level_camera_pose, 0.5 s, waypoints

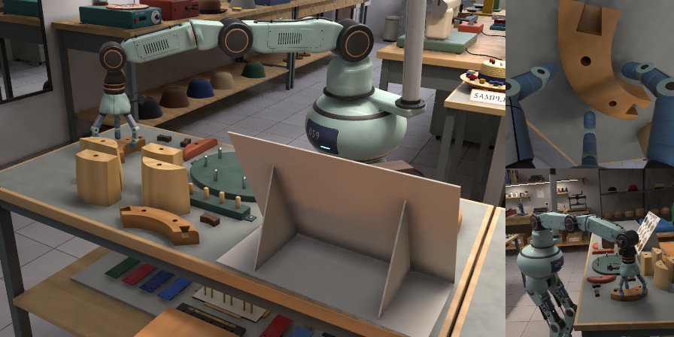R -393 553 1478, -3 100 -1, 17 -1 -98, 87, tips 0 -52 147, 45 26 146, -45 26 146. Base. Camera 591, 1 39 92, 100 -2 0
R402638620497600499517499402087t500500500i500500500m500500500 B500500500

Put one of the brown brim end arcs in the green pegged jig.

R402642620496600499517499402088t500500499
